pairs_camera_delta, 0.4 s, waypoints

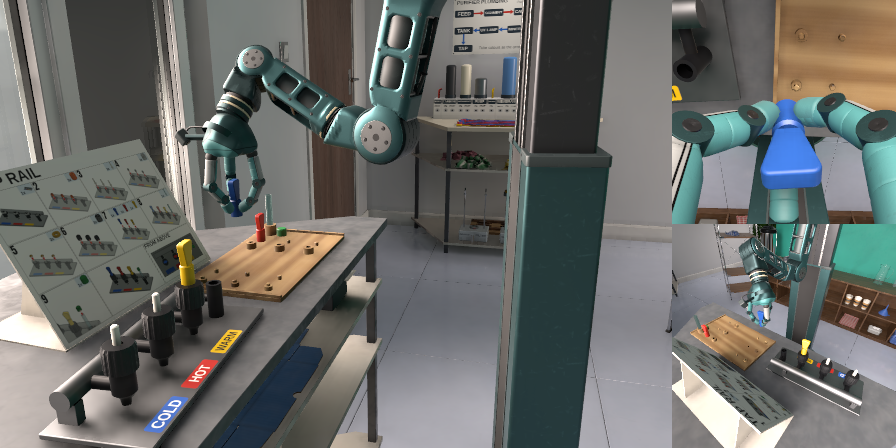R -181 -35 1042, 3 96 29, 71 -23 67, 12, tips 0 -12 151, 14 8 152, -13 8 150. Base. Camera 439, -3 -96 -29

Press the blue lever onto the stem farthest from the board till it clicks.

position x=-34 y=+14 z=-142 rotation rx=-0.3 ry=-1.0 rz=-0.2 grip=+23 thumb thumb_x=+1 thumb_y=+32 thumb_z=-23 index index_x=-40 index_y=-24 index_z=-39 middle middle_x=+37 middle_y=-21 middle_z=-33
